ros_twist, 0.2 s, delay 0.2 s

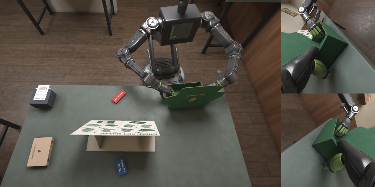R 566 -209 798, 40 10 -91, 4 99 13, 31, tips 15 24 124, 21 71 125, 4 70 126, -13 71 122, -28 73 109. L 612 43 798, 38 -18 -91, 16 98 -13, 31, tips 15 -24 124, 21 -71 125, 4 -70 125, -13 -70 121, -27 -72 109. Base. Camera 991 -486 1763, -45 9 -89, 18 98 1

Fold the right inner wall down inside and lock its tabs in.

right_twist: {linear: {x: -0.009, y: 0.001, z: -0.002}, angular: {x: 0.00, y: 0.00, z: 0.00}}
right_gripper: {position: 0.032}
right_thumb: {thumb_x: 0.000, thumb_y: 0.000, thumb_z: 0.000}
right_index: {index_x: 0.000, index_y: 0.000, index_z: 0.000}
right_middle: {middle_x: 0.000, middle_y: 0.000, middle_z: 0.000}
right_ring: {ring_x: 0.000, ring_y: 0.000, ring_z: 0.000}
right_little: {little_x: 0.000, little_y: 0.000, little_z: 0.000}
left_twist: {linear: {x: 0.001, y: 0.005, z: 0.000}, angular: {x: 0.00, y: 0.00, z: 0.00}}
left_gripper: {position: 0.031}
left_thumb: {thumb_x: 0.000, thumb_y: 0.000, thumb_z: 0.000}
left_index: {index_x: 0.000, index_y: 0.000, index_z: 0.000}
left_middle: {middle_x: 0.000, middle_y: 0.000, middle_z: 0.000}
left_ring: {ring_x: 0.000, ring_y: 0.000, ring_z: 0.000}
left_little: {little_x: 0.000, little_y: 0.000, little_z: 0.000}
cmd_vel: {linear: {x: 0.000, y: 0.000}, angular: {z: 0.00}}
